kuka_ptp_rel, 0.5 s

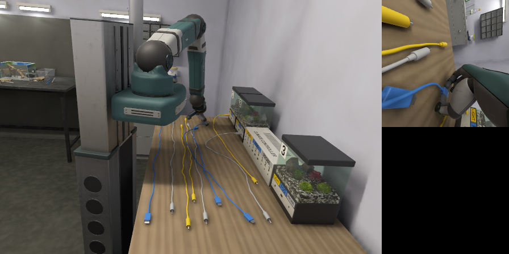R joints -76 65 101 -35 -49, 217 580 0, 52 23 -82, -39 92 0, 10, tips 17 28 106, 18 62 107, 7 44 74. Torso joints 721. Base. Camera 277 -789 491, -10 93 -35, 99 14 8

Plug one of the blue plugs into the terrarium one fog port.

GRIP(9.1)
SET_index({index_x -0.4, index_y -0.1, index_z 0.6})
